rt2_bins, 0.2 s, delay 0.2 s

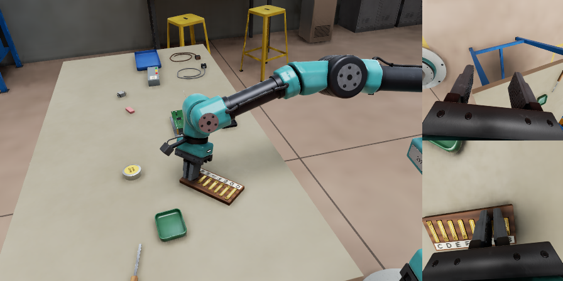R 882 -62 39, 18 26 -95, 81 -59 -1, 8. L 518 428 154, 32 14 -94, 95 -11 30, 59. Camera 806 685 668, 1 -82 -57, -100 2 -5

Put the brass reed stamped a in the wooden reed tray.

0 127 128 127 128 128 128 255 128 128 128 128 128 128 94
